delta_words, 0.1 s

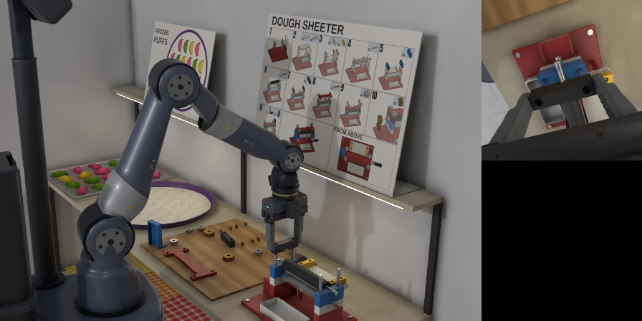R 109 698 1512, 0 100 0, 82 0 57, 75. Base. Camera 1669, 0 31 95, 100 0 0

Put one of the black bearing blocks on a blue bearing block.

R down 6 away 1 close 9 B500500500
